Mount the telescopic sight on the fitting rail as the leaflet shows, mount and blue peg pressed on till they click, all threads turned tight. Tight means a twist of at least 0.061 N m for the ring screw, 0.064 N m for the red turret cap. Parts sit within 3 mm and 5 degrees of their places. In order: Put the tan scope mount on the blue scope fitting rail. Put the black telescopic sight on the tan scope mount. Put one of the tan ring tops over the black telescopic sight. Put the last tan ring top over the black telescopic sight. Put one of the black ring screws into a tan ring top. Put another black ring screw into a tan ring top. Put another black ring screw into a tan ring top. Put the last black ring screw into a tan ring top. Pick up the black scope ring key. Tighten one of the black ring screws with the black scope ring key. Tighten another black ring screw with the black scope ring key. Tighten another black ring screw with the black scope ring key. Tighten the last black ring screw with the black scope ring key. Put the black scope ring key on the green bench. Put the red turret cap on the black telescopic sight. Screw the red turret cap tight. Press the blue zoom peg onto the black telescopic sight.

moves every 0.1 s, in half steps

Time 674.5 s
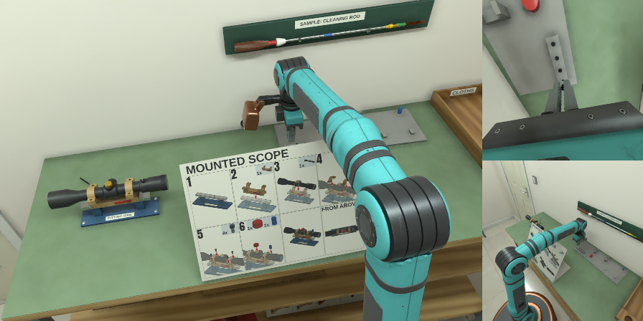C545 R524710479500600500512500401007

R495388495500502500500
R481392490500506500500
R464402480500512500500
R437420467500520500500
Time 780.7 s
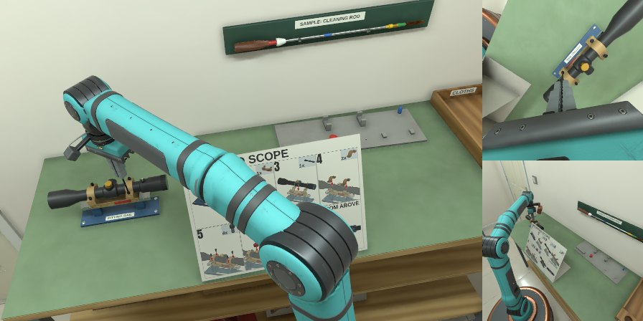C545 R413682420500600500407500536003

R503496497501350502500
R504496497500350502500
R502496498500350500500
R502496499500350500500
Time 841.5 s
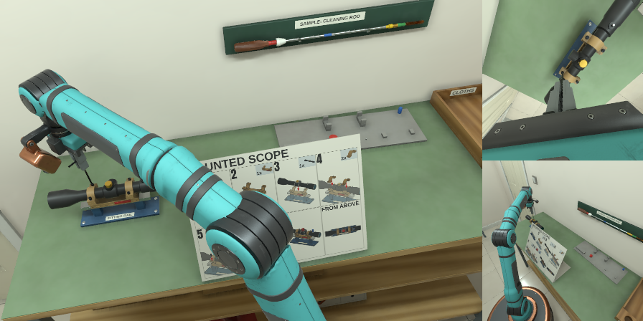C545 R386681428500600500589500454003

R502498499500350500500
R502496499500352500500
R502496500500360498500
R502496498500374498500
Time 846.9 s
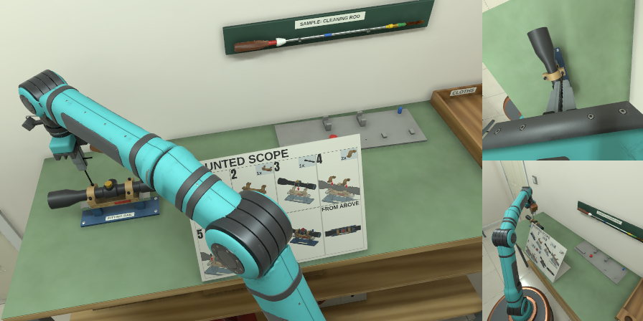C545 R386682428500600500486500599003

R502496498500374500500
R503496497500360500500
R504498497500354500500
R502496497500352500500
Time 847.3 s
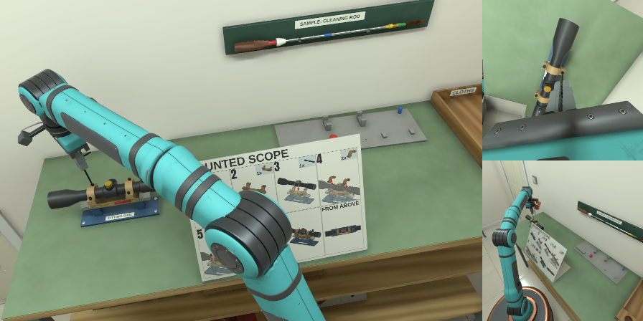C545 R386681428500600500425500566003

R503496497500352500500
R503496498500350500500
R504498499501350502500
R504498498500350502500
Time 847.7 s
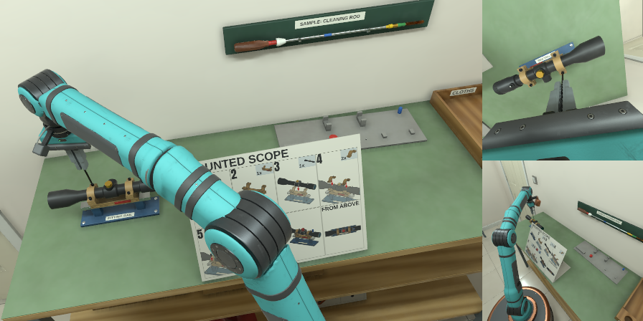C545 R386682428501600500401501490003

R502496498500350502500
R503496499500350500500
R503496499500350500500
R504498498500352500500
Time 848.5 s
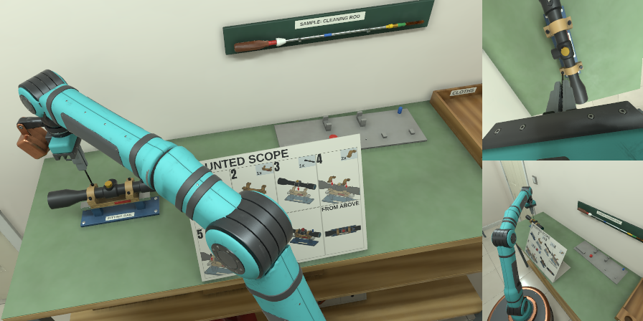C545 R386681428500600500516500401003

R502498498498350500500
R503498499498350499500
R503498499500350500500
R501496499500350500500
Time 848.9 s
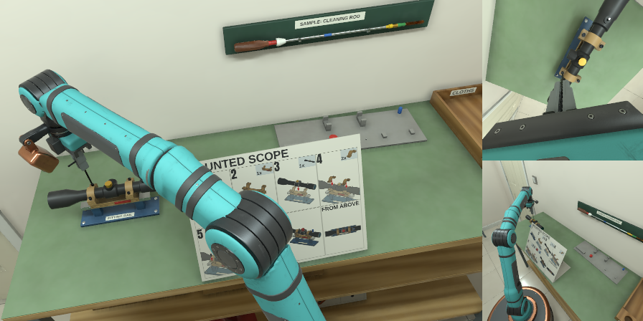C545 R386682428500600500583500445003

R502496499500350500500
R501496497500352500500
R502496498500360500500
R502496498500374500500
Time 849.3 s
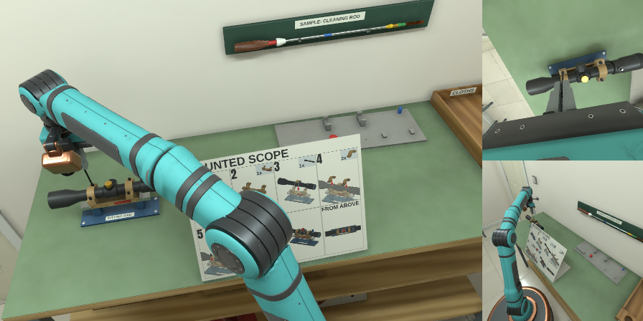C545 R386682428500600500598500522003

R502500498500408500500
R503504499
R503508499
R503510499
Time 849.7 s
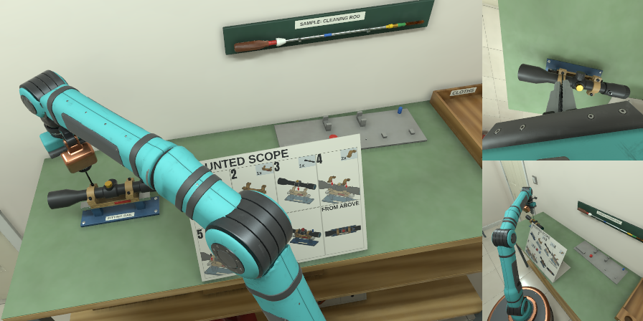C545 R386682428500600500582500557003

hold
R501502498502498501500
hold
hold
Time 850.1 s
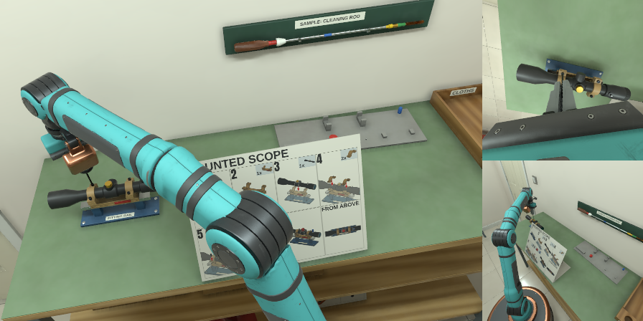C545 R386684428500600500581500559003

hold
R503498500500534500500
R503498500500568500500
R503498499500606500500
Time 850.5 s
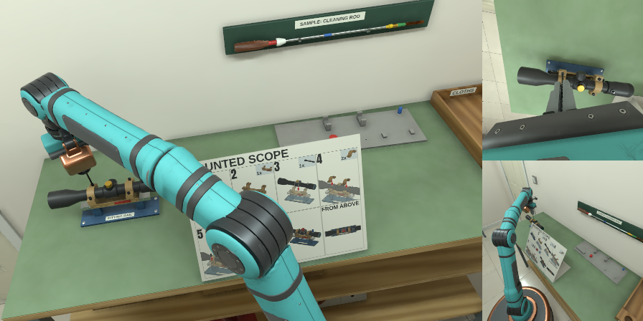C545 R386684428500600500588500547003

R503498499500628500500
R503498499502642501500
R502498498502646500500
R504498498502648502500
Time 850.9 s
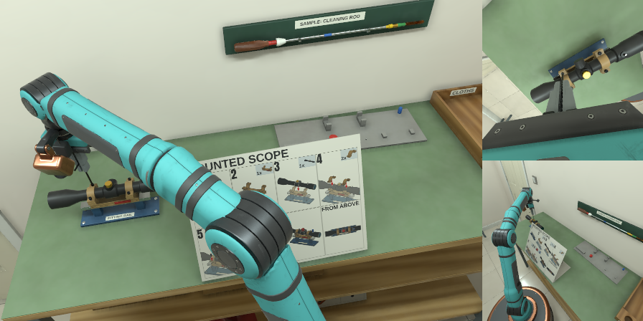C545 R386684428501600500597499477003

R503498497500650502500
R504498498501650502500
R503498498500650500500
R503498497500650500500
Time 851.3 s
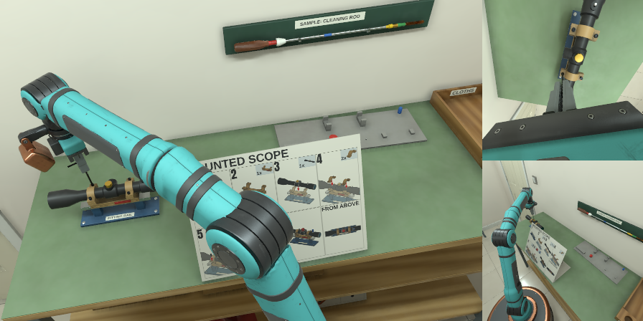C545 R386684428500600500558500419003

R502498497500650500500
R503498497502650501500
R502498498500650500500
R502498498500650500500
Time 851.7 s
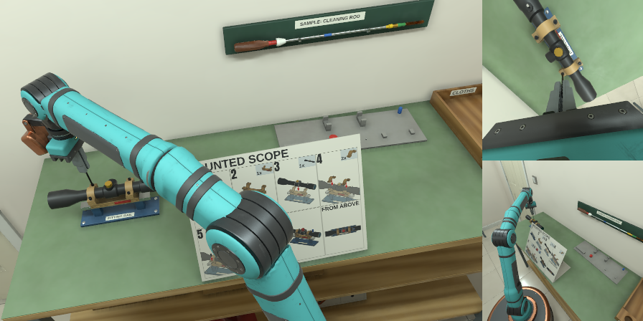C545 R386684428500600500480500402003

R501498497500650500500
R501498497502650499500
R502498499502650499500
R501498498500650500500
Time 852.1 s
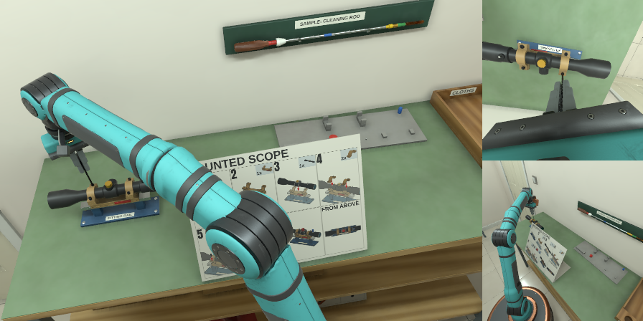C545 R386684428500600500410500456003

R501498498500650500500
R502498499500650500500
R502498498500648500500
R502498500500648500500
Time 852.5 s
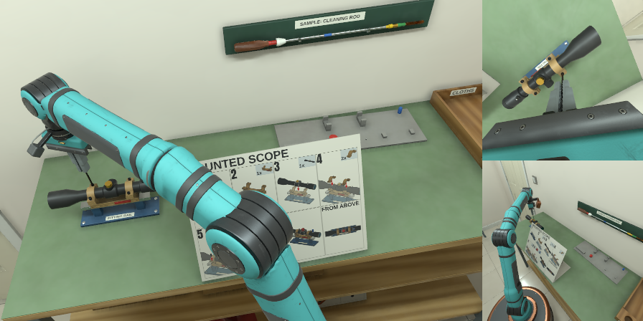C545 R386684428500600500407500536003

R502498499500650500500
R502498499500648500500
R501498499500640500500
R501496498500624500500
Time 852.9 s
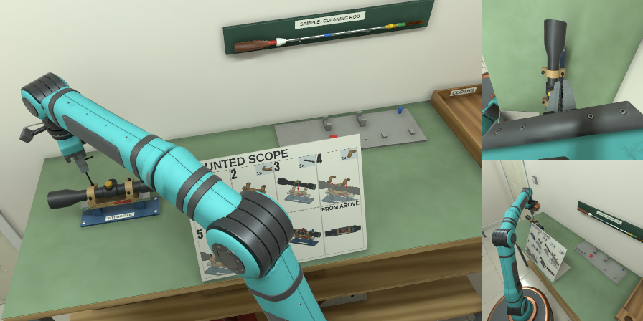C545 R386684428500600500461500592003

R503490499500588500500
R502482499500546500500
R502480498500490500500
R502484498500442500500
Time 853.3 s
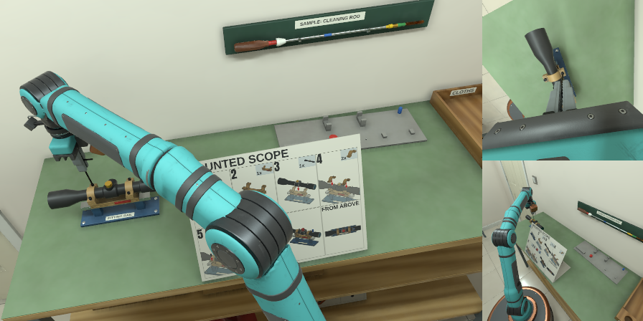C545 R386682428500600500495500600003

R502492498500400500500
R502496498500374500500
R503496497500360500500
R504496497500356500500
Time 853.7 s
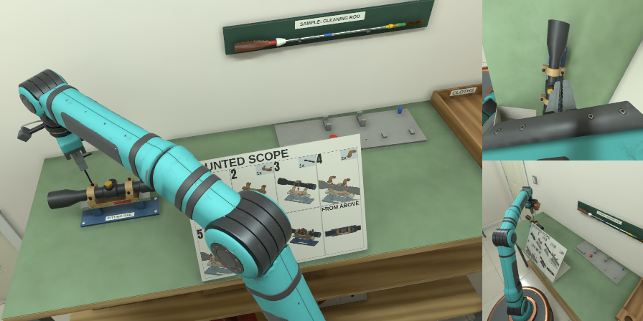C545 R386682428500600500439500579003

R502498497502352501500
R503498497501352502500
R503496498501350502500
R503496497500350500500
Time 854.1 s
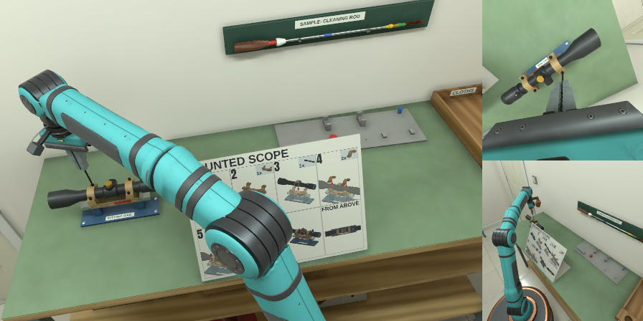C545 R386682428500600500401500510003

R504496498500350500500
R502498498500352500500
R503498499500352500500
R503496499500350500500
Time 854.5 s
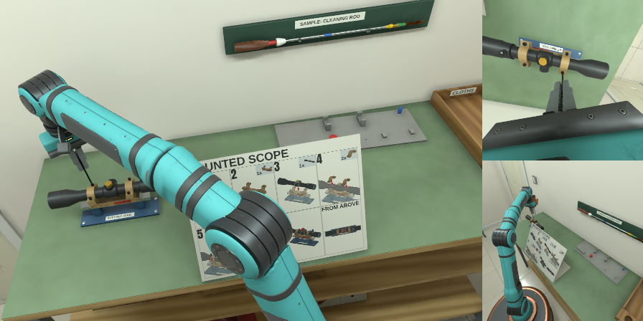C545 R386682428500600500418500443003

R504496498500350500500
R504496499498350501500
R504496498498350501500
R502496500500350500500
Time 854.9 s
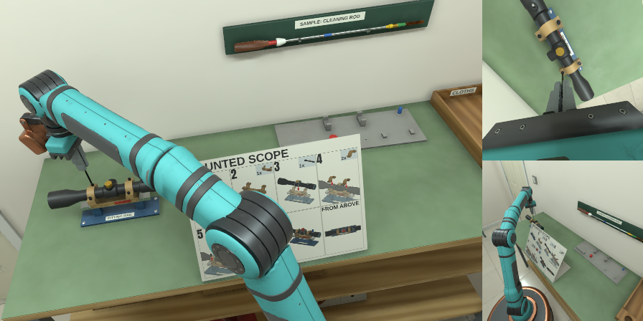C545 R386682428500600500496500400003

R502498500500350500500
R502498498500350500500
R503496499500350500500
R503496499500350500500
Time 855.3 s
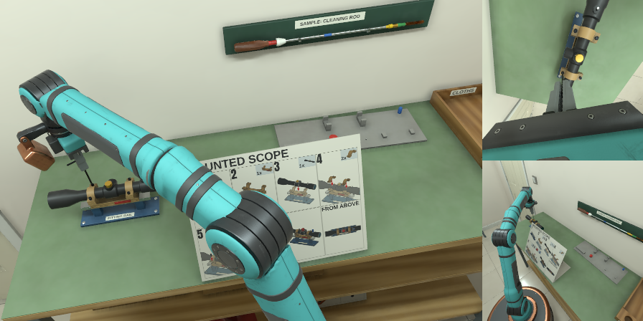C545 R386682428500600500570500429003

R501496499500350500500
R502496499500352500500
R502498499500352500500
R502496500500360500500
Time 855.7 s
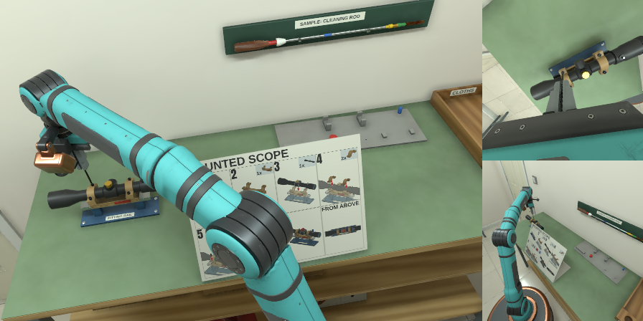C545 R386682428500600500600500503003

R502498498500374500500
R502500498500408498500
R503504499
R501508498
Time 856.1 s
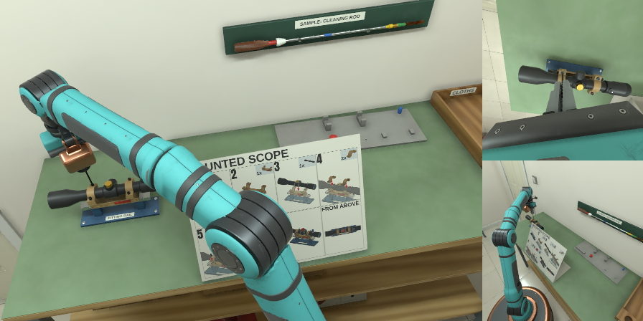C545 R386682428500600500583500556003

R502510497500492500500
hold
hold
hold
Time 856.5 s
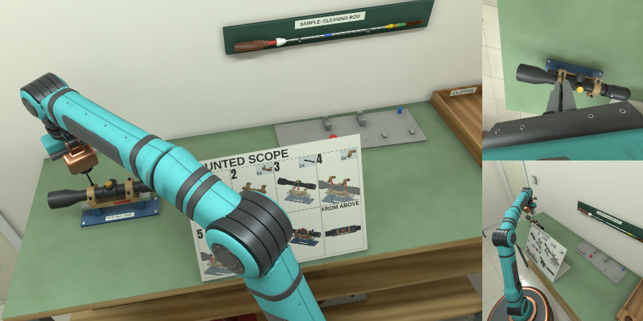C545 R386684428500600500581500559003

R503498500500532500507
R503498500500566500500
R503498499500604500500
R503498499500628500500
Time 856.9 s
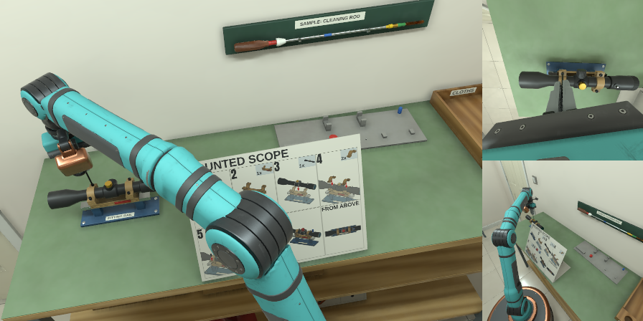C545 R386684428500600500591500542004

R503498499502642501500
R502498498502650500500
R504498498502652500500
R503498497500652500500
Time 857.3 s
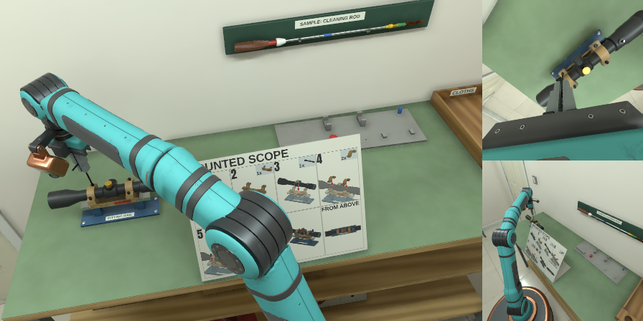C545 R386684428501600500590499457004

R504498498501652502500
R503498498501652502500
R503498497502652501500
R502498497500652500500
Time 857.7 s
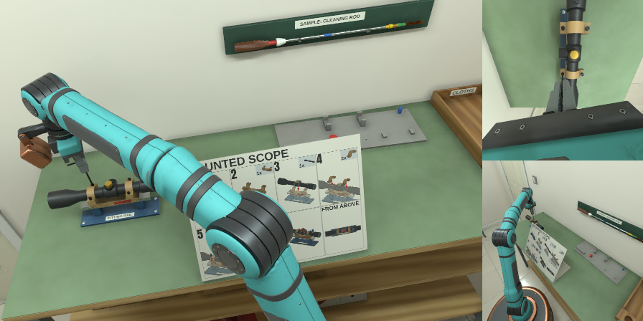C545 R386684428500600500530500404004

R501498496500652500500
R502498498500652500500
R502498498500652500500
R501498497500652500500
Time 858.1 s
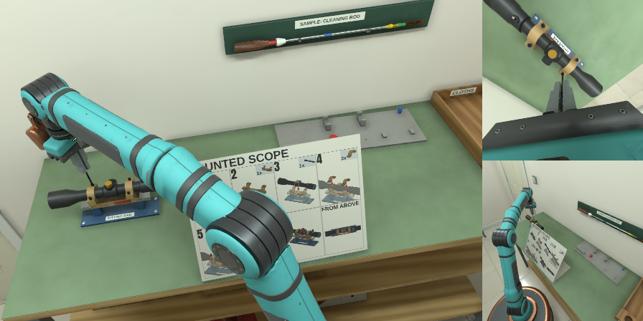C545 R386684428500600500449500414004

R501498497502652499500
R501498499501652499500
R501498498500652500500
R503498499500652500500
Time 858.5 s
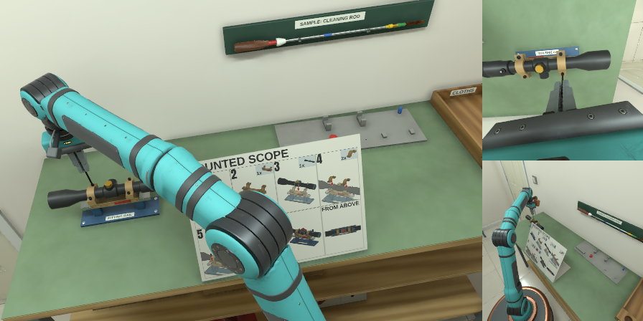C545 R386684428500600500402500479004

R502496498500652500500
R502496498500648500500
R502496498500638500500
R502496499500622500500
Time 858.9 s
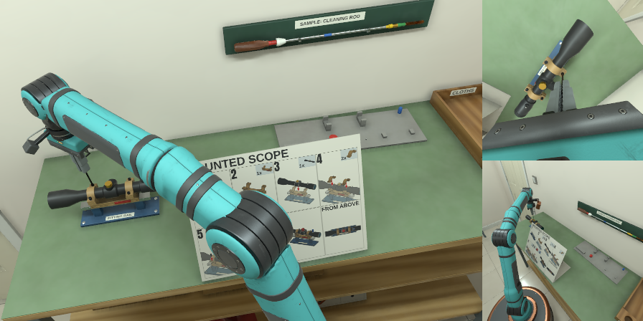C545 R386684428500600500418500557004

R502496499500604500500
R501496499500590500500
R501496498500582500500
R503496499500580500500
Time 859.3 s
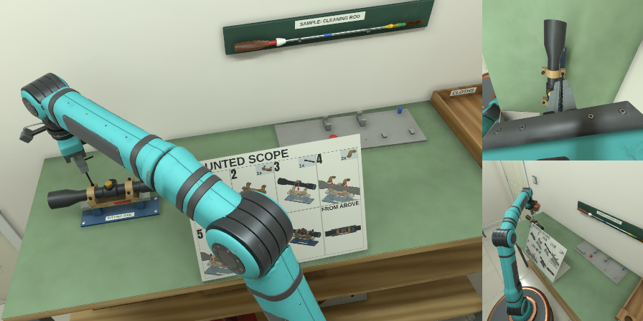C545 R386684428500600500458500591004

R503496499500578500500
R503496499500574500500
R502496498502554500500
hold
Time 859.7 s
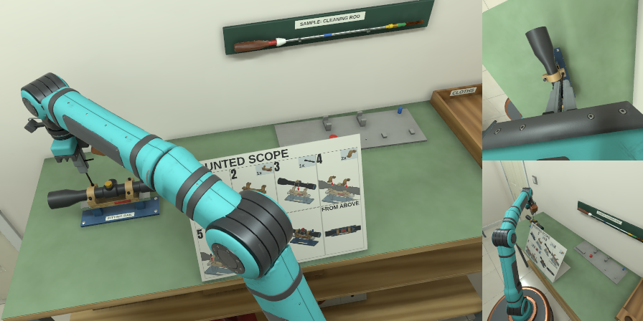C545 R386684428500600499496501600005

R502496500502514500507
hold
hold
hold
hold
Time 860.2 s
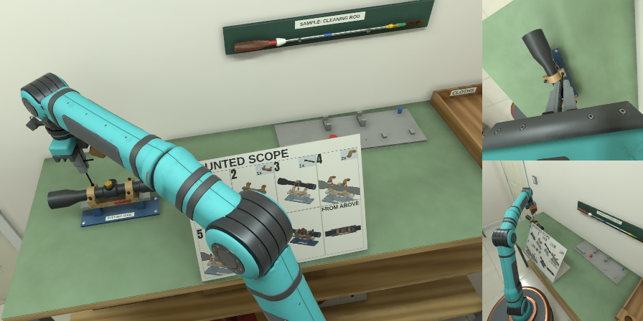C545 R386684428500600500502500600005

hold
R502496498500470500505
R502494498500444500500
R502486498500444500500
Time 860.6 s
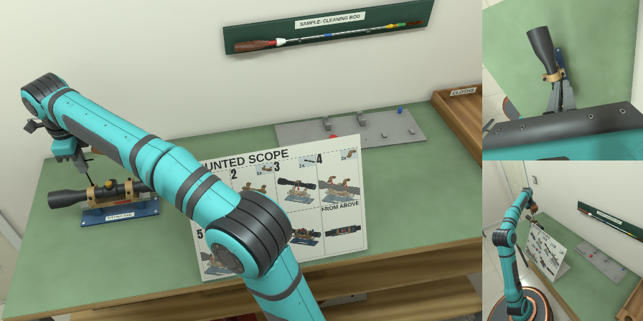C545 R386684428500600499485501599004

R502478498502464500505
R502476498
R503478497
R503478497500494500500
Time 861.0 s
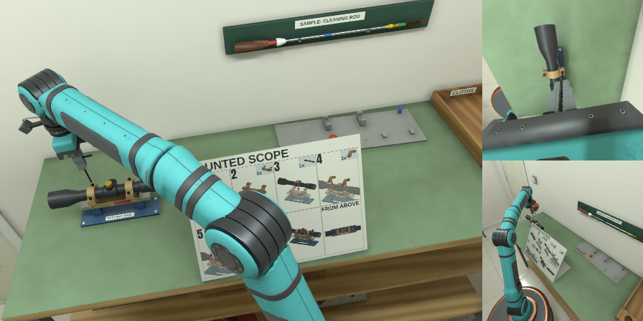C545 R386681428500600500474500597003

R503474497500488500500
R503468497499470502500
R504468495499448502500
R505472491500420500500
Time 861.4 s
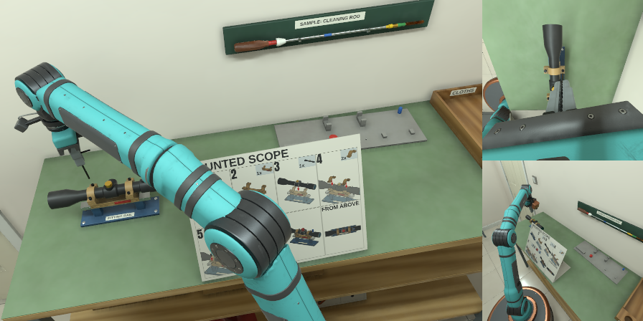C545 R386677428500600500457500590003

R505478489500396500500
R503484486500376500500
R504488485500362500500
R505490485500352500500
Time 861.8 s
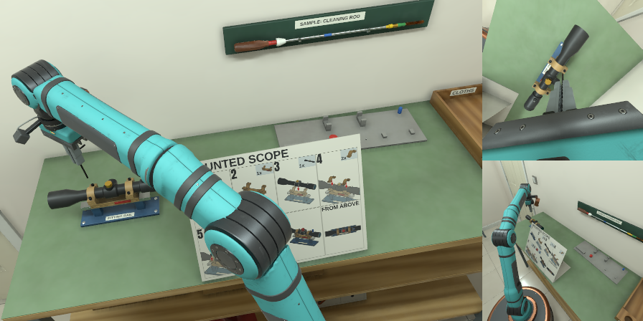C545 R386675426500600500410500544003

R505492485501348502500
R505492485501346502500
R506494485500346502500
R505494484500346500500
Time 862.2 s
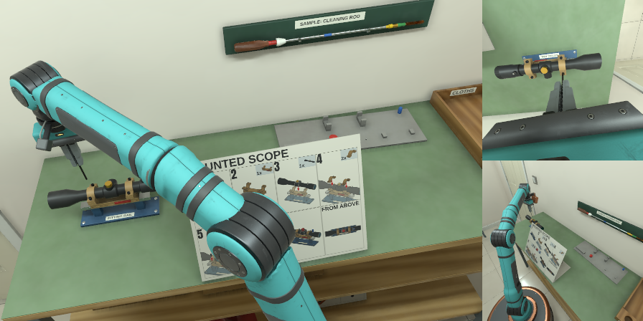C545 R387674424500600500407500463003

R504494485500348500500
R503494486500348500500
R504492485500346500500
R504492486500346500500
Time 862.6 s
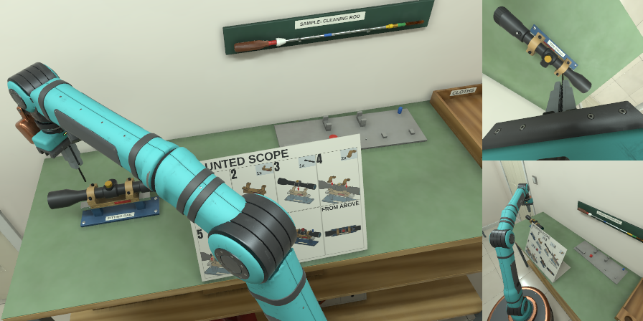C545 R387673422500600500456500410003

R506492486500346500500
R507494486500346500500
R506494486498346500500
R505492485498346500500
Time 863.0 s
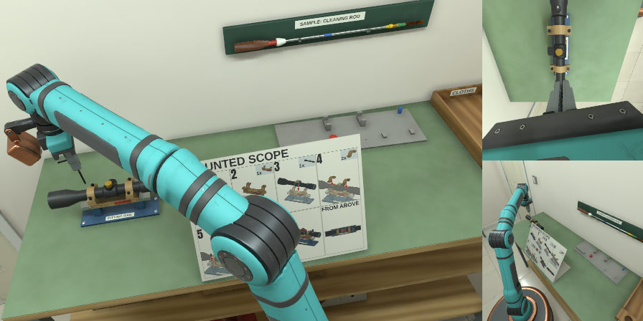C545 R388673420500600500547500412003

R504492484500346500500
R503492485500346500500
R505494485500348500500
R503500486500356500500
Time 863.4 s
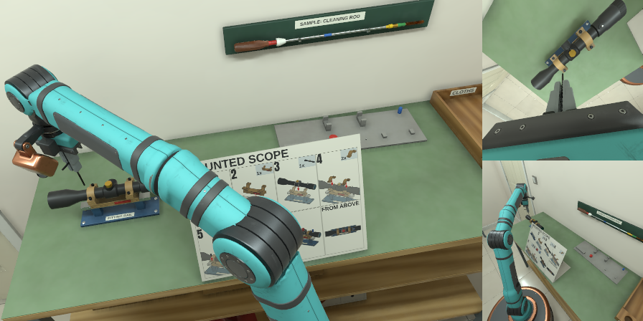C545 R388672418500600500594500466003

R504508488500368500500
R505512489500392500500
R504516490500414500500
R503516493500444500500
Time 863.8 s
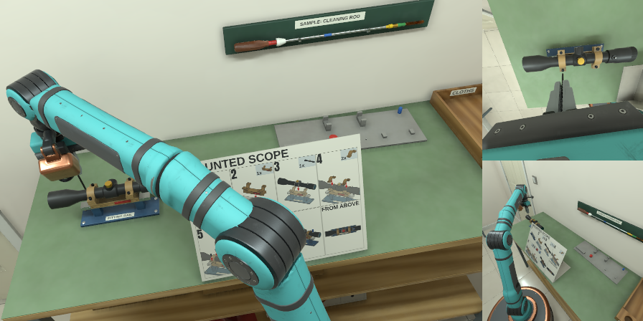C545 R388675416500600500594500534003

R504516495500466500500
hold
R503504497500492500500
hold
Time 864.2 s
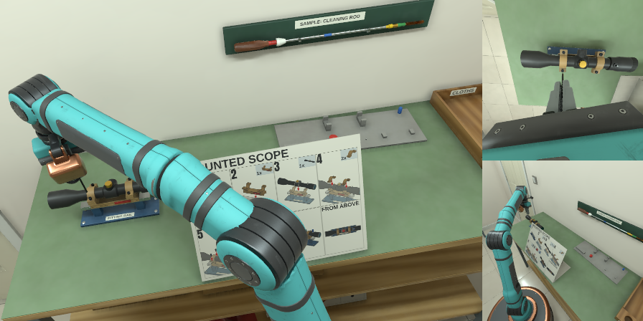C545 R388677416500600500590500544003

hold
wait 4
R501510498500502500500
R501522498500504500500
R501528498
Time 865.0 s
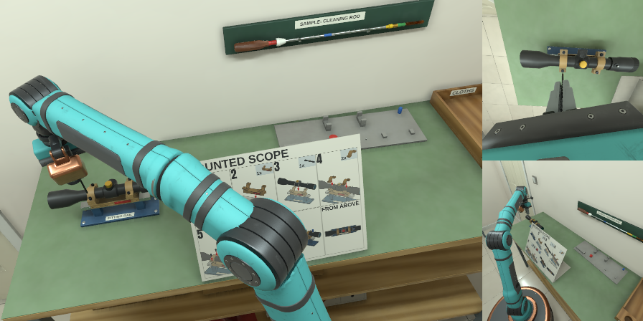C545 R388678416500600500590500543003

R503524499500504500500
R503518499
R503514499
R503510499
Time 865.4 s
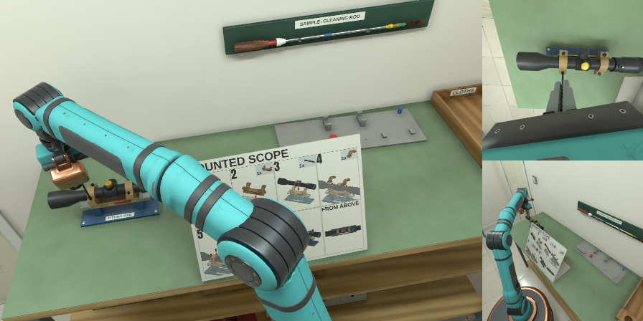C545 R388682416500600500591500542003

hold
hold
hold
hold
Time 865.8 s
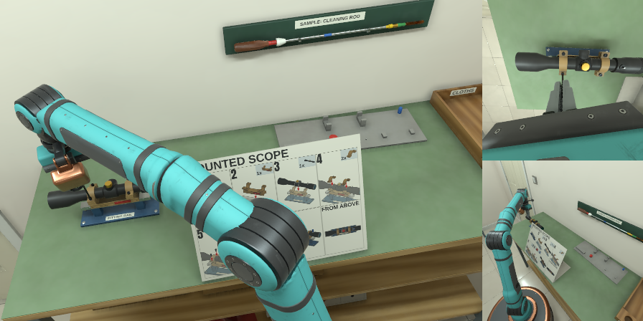C545 R388683416500600500591500542003

R503498499502532501500
R503498499502566501500
R503498499502604501500
R503496499500626500500
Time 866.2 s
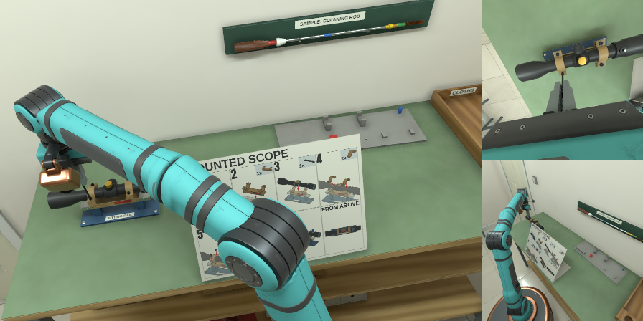C545 R388683416500600500600500507003

R504498499500640500500
R504498498500646500500
R503498497502648500500
R503496497500650500500
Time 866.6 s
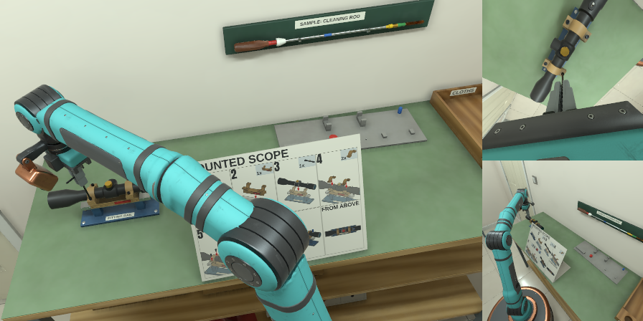C545 R388683416501600500575500434003

R503498498500650500500
R503498497501650501500
R504496498502650501500
R503496497502650501500
